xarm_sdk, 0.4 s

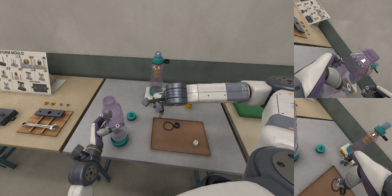R 469 -256 155, 0 0 -100, 99 -16 0, 48, tips 15 15 124, 24 78 125, 6 78 125, -10 40 66, -22 39 59. L 490 -44 181, 34 -94 0, -94 -34 0, 76, tips 15 1 126, 21 -90 126, 4 -90 126, -12 -90 122, -27 -91 109. Base. Head -25 44. Camera 124 -35 632, 65 -30 -69, -42 -91 0
right.set_servo_cartesian([469.1, -256.2, 155.0, 179.9, 0.1, 80.8])
right.set_gripper_position(425)
right.move_thumb(15.1, 15.2, 124.3)
right.move_index(23.6, 78.1, 125.4)
right.move_middle(6.0, 78.3, 125.1)
right.move_ring(-10.2, 40.1, 66.2)
right.move_little(-21.6, 38.7, 59.5)
left.set_servo_cartesian([489.8, -44.3, 181.4, 104.0, -89.8, 6.2])
left.set_gripper_position(676)
left.move_thumb(14.6, 1.1, 125.8)
left.move_index(21.1, -90.4, 126.5)
left.move_middle(3.9, -90.2, 125.5)
left.move_ring(-12.4, -90.3, 121.6)
left.move_little(-27.4, -90.5, 108.8)
base.move(0.0, 0.0, 0.0)
head.move(-24.9, 44.0)

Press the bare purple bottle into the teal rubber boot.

right.set_servo_cartesian([439.9, -335.0, 96.8, 179.9, 0.1, 78.1])
right.set_gripper_position(427)
right.move_thumb(15.2, 14.9, 124.3)
right.move_index(23.6, 78.8, 125.6)
right.move_middle(6.0, 78.4, 125.4)
right.move_ring(-10.4, 40.2, 66.2)
right.move_little(-21.3, 38.6, 59.4)
left.set_servo_cartesian([488.0, -44.3, 177.1, 53.2, -89.8, 56.6])
left.set_gripper_position(540)
left.move_thumb(11.9, -25.0, 126.9)
left.move_index(20.9, -79.4, 126.9)
left.move_middle(3.8, -77.4, 123.7)
left.move_ring(-11.8, -83.3, 121.5)
left.move_little(-27.9, -89.0, 109.7)
base.move(-0.2, -0.1, 0.0)
